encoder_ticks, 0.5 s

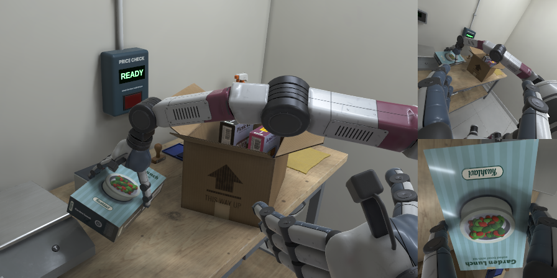R joints 102 10 -33 34 30 -52 1, 735 -493 176, 30 -18 -94, 83 -44 35, 126, tips 0 -81 142, 23 79 144, 0 79 144, -23 79 143. L joints 136 53 46 111 26 -46 13, 459 71 486, -1 -99 -11, -92 -3 39, 126, tips 0 76 145, 23 -74 147, 0 -74 147, -23 -74 147. Torso joints 338. Camera 651 402 708, -14 -91 -40, -99 13 7
3206,2166,1676,2435,2392,1461,2056,126,0,-81,142,23,79,144,0,79,144,-23,79,143,3595,2653,2575,3306,2339,1527,2193,126,0,76,145,23,-74,147,0,-74,147,-23,-74,147,338

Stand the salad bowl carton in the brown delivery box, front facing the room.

3278,2196,1795,2574,2404,1667,1735,126,0,-59,149,23,68,148,0,67,148,-23,69,148,3596,2653,2575,3307,2339,1527,2193,126,0,76,145,23,-74,147,0,-74,147,-23,-74,147,339
